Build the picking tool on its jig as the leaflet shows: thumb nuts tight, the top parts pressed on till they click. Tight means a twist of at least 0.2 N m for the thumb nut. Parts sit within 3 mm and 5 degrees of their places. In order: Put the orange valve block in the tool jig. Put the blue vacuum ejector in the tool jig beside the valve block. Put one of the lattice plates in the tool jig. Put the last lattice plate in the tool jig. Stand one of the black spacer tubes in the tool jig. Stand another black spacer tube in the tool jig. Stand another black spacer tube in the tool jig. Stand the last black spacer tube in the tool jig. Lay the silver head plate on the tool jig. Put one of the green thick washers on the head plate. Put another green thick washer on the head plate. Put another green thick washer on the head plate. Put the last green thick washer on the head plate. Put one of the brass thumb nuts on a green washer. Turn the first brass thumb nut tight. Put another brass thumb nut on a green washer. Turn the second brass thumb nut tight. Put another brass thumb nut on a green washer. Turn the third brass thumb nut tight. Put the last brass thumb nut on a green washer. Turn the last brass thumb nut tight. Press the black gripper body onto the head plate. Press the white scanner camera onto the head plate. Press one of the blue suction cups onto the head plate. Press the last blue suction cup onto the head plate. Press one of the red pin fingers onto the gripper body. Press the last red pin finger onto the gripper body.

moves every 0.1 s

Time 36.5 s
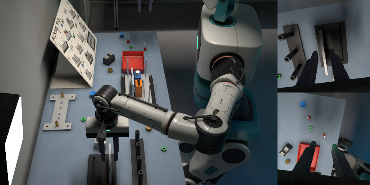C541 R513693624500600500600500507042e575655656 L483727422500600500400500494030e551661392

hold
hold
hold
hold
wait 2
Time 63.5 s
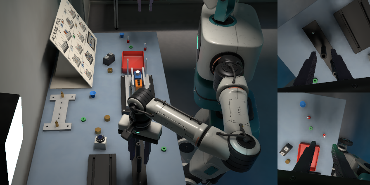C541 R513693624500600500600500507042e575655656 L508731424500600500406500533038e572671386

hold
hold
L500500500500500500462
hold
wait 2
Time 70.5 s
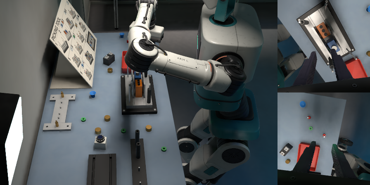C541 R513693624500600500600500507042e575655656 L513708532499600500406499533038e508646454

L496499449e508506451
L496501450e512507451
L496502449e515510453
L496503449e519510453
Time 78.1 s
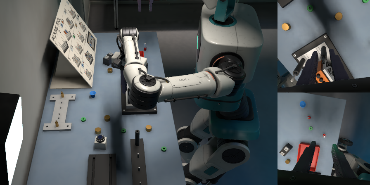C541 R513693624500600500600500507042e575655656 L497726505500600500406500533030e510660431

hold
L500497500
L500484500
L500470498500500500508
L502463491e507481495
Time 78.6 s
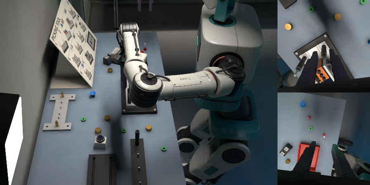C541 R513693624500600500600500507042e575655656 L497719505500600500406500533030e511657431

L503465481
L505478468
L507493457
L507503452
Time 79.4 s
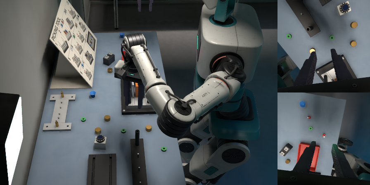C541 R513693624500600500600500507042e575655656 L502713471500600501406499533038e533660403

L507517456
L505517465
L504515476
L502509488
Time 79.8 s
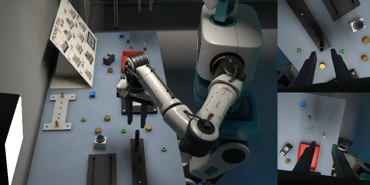C541 R513693624500600500600500507042e575655656 L505721455500600501406500533038e547666394

hold
hold
hold
hold
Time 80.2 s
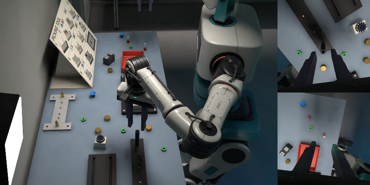C541 R513693624500600500600500507042e575655656 L505721454500600500406500533038e548667393

hold
L501511500
L501522500
L501525499
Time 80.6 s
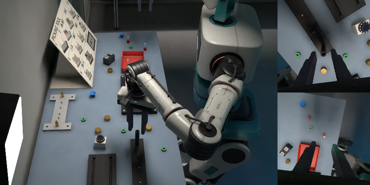C541 R513693624500600500600500507042e575655656 L505726454500600500406500533038e548668393

L500520500
L500511500
L501504500
hold
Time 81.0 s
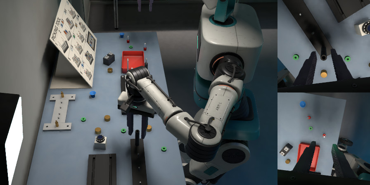C541 R513693624500600500600500507042e575655656 L506732454500600500406500533038e549669393

L500500500500500500462
hold
hold
hold
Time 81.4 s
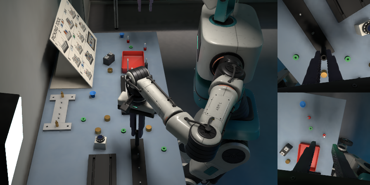C541 R513693624500600500600500507042e575655656 L506732454500600500406500533014e549669393

hold
hold
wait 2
L500483500
L500466502500499500500
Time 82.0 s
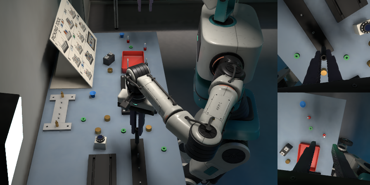C541 R513693624500600500600500507042e575655656 L505727454500600500406500533014e549669393

L499460512
L497461523500498500500e475482515
L495465533500498500500e469477521
L495471539500498500500
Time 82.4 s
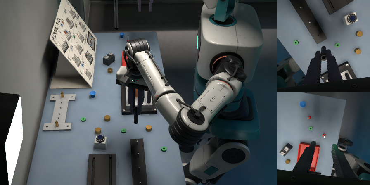C541 R513693624500600500600500507042e575655656 L504710466500600500405500531014e539661399

L496476542500497500500
L495479545
L494482546501498500500
L494484547501497500500
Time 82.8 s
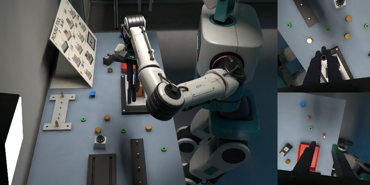C541 R513693624500600500600500507042e575655656 L502702483500600500404500527014e524653414

L495485547e477481540
L495487547500498500500e480481542
L494489548500497500500e483484543
L494490549
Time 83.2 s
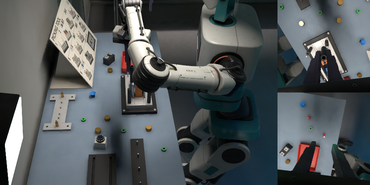C541 R513693624500600500600500507042e575655656 L499696507501600499403501523014e514645433

L494491549501498501500
L494492548501498501500
L494493548501498501500
L494496549501497501500e497493547
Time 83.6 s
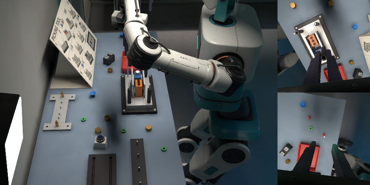C541 R513693624500600500600500507042e575655656 L497692529500600499402500520014e510641454

L494499549e500494547
L494502547501498501500e502498546
L495507538501498501500e502503536
L496511526e501505523
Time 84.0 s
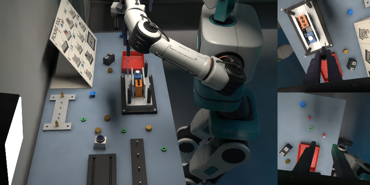C541 R513693624500600500600500507042e575655656 L495693546500600499401500517014e510640474

L497508512501499500500
L499503503
hold
hold
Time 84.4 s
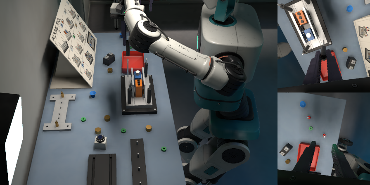C541 R513693624500600500600500507042e575655656 L494696549500600500401500516014e510641477

L500508499
L500516499
L500518499
L500519500
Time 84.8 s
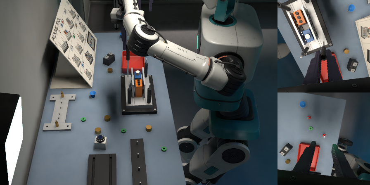C541 R513693624500600500600500507042e575655656 L494702549500600500401500516014e509644476

L500527500
L500536500e495514497
L500541500
L500540500
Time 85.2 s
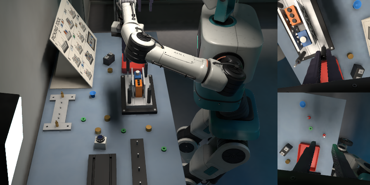C541 R513693624500600500600500507042e575655656 L494716549500600500401500516014e506651475

L499531500
L500520500
L500509500
hold
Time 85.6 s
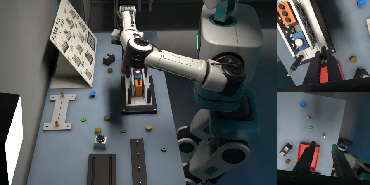C541 R513693624500600500600500507042e575655656 L494726549500600500401500516014e505656475

hold
hold
L500500500
hold
hold
hold
L500500500500500500516
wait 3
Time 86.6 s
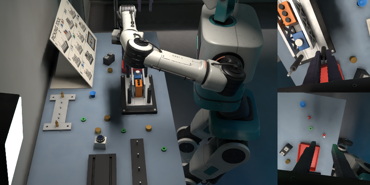C541 R513693624500600500600500507042e575655656 L494726549500600500401500516022e505656475

hold
hold
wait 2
L500495500
L500484500
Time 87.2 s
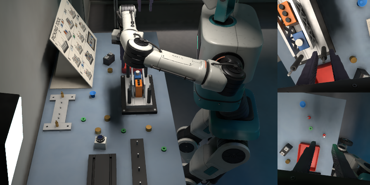C541 R513693624500600500600500507042e575655656 L494725549500600500401500516030e505655475

L500472498
L501464494
L503465487
L505473475e503483476
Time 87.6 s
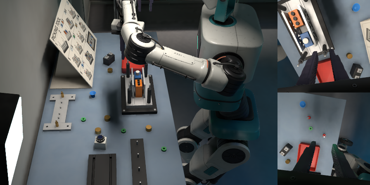C541 R513693624500600500600500507042e575655656 L495711546500600500401500516030e506649472

L506483469
L506495473
L504502482
L501503492
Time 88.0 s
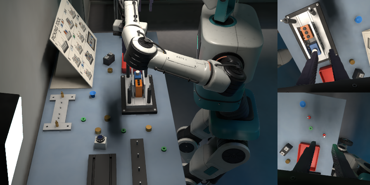C541 R513693624500600500600500507042e575655656 L497707536500600501401500516030e507647460

hold
hold
hold
B503500498
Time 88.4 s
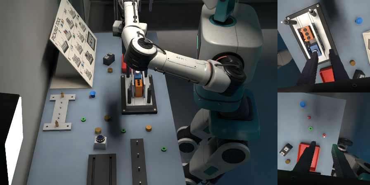C541 R513693624500600500600500507042e575655656 L497707535500600500401500516030e507647460

B513500489
B527499477
B536499471
B533499474
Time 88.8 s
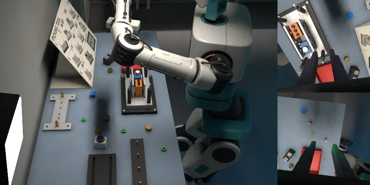C541 R509693631500600500600500501042e573655659 L488707542500600500402500522030e493647468

L501500500 B519500484
hold
hold
hold
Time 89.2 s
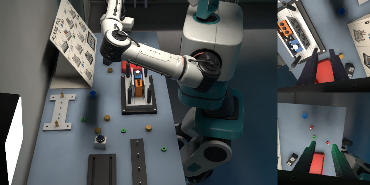C541 R508693634500600500600500498042e572655660 L484707546500600500403500525030e487647471

hold
hold
hold
L488504490500498500540
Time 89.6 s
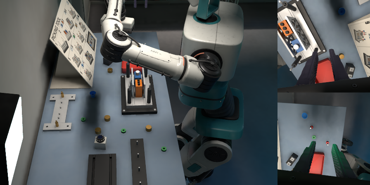C541 R508693634500600500600500498042e572655660 L484707546500600500403500525030e487647471

L475509480500496500540
L467512474500496500540
L464513472500495500540
L463513471500495500527
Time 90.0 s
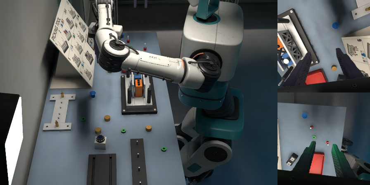C541 R507693634500600500600500498042e572655660 L471712536500600500402500518070e486651462

L463514470500495500500e500508480
L463514470500495501500e501506482
L463513471500495501500
L463514471500494500500
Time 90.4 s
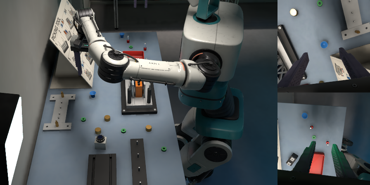C541 R508693634500600500600500498042e572655660 L454718522500600500401500510080e486655454

L463514471500494500500
L463515471499495501500
L463515471499495501500
L463516472500495501500e498507501
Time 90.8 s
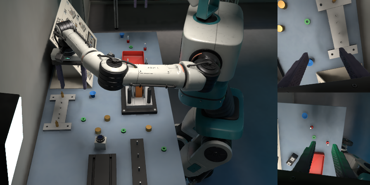C541 R507693634500600500600500498042e572655660 L438725509501600500400501502080e485661452

L465516473500495501500
L472515478500495501500
L480514484500497501500
L489508493
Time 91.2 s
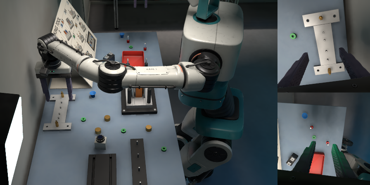C541 R507693634500600500600500498042e572655660 L425732499501600500400501495080e485664453

hold
L499500500
hold
L500501500500499500500
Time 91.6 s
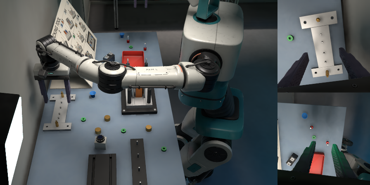C541 R507693634500600500600500498042e572655660 L424732498500600500400500495080e484665453

L501509500
L501519499
L500525499
L500526500
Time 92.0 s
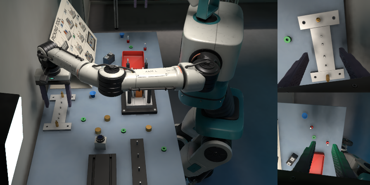C541 R507693634500600500600500498042e572655660 L424740498500600500400500495080e484668453

L500522500
L500517500
L500510500
hold
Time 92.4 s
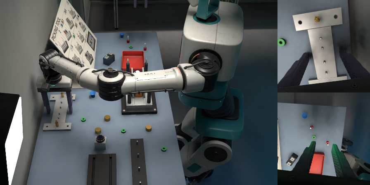C541 R507693634500600500600500498042e572655660 L424747498500600500400500495080e484672453

hold
L500500500500499500460
L500500500500499500460
L500500500500500500460
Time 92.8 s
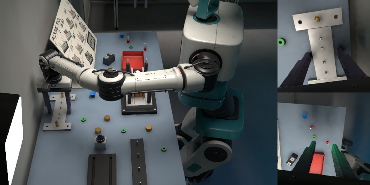C541 R507693634500600500600500498042e572655660 L424747498500600500400500494059e484672453

L500500500500500500460
L500500500500500500490
L500500500500500500490
L500500500500500500490
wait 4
L502483501e501488498
L505465502e502480495
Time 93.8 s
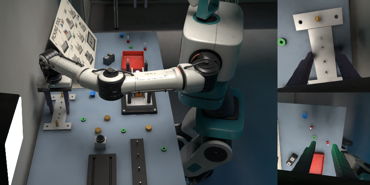C541 R507693634500600500600500498042e572655660 L425745498501600500400501494055e484671453

L513453506e503475492
L523453508
L531459511
L537465514
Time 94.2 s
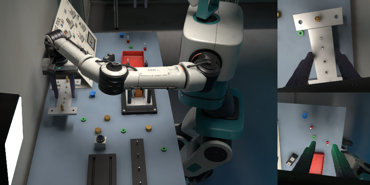C541 R507693634500600500600500498042e572655660 L432728501499600500400500494055e486661448

L542470516
L544474516
L545478516e506485493
L545481517500502499500
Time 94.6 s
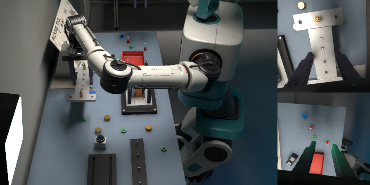C541 R507693634500600500600500498042e572655660 L453715509499600500400499494055e489655443

L539486515500512499500
L530490511500523499500
L523493509500530499500
L519495508500534500500e500498501
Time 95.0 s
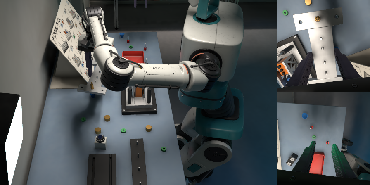C541 R507693634500600500600500498042e572655660 L467711514500600500403500525055e490653443

L517495507500535500500e500498502
L517495506500535500500e499501502
L517496506500535500500e499500503
L517496506500535500500
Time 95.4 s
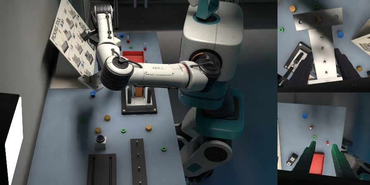C541 R507693634500600500600500498042e572655660 L474709517499600500431500572055e489652444

L517495507500535499500
L517496507500534499500
L517497506500534500500
L517497506500535500500e498501505
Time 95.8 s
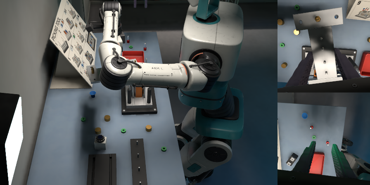C541 R507693634500600500600500498042e572655660 L481708519500600500471500596055e488654446

L517497506500535500500e499498505
L517497506500535500500e498501507
L517497507500535500500e498501506
L518497507500535499500
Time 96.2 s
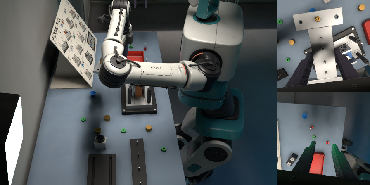C541 R507693634500600500600500498042e572655660 L489707522499600500526500597055e487654449

L518497506500535499500
L517499506500535500500
L517499506500535500500
L517499506500534500500e498501510
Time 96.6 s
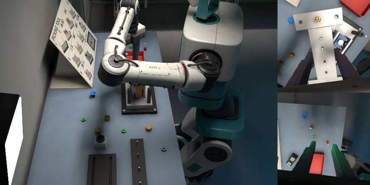C541 R507693634500600500600500498042e572655660 L496707525500600500573500568055e486656453

L517500506500534500500e498501510
L517500506500534500500e497504510
L514502505500529499500e497506509
L509503504500522499500e498505506
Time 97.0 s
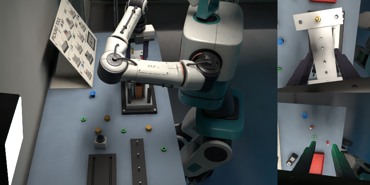C541 R507693634500600500600500498042e572655660 L504708528500600500598500522055e485658457

L505501502500512500500e499502503
Le500499502
hold
hold
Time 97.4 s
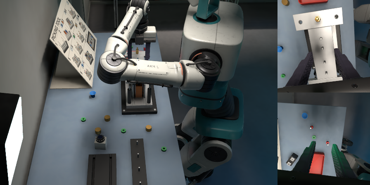C541 R507693634500600500600500498042e572655660 L506708528500600500600500507055e485658458

L500505500
L500512500
L500513499
L500510499
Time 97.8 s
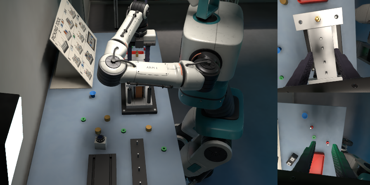C541 R507693634500600500600500498042e572655660 L506712528500600500600500507055e484661458

L500510500
L500511500
L500510500
L500509500
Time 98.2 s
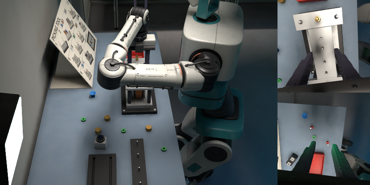C541 R507693634500600500600500498042e572655660 L506718528500600500600500507055e484664458

L500505500
hold
hold
L500499500
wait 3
L500500500500500500516
hold
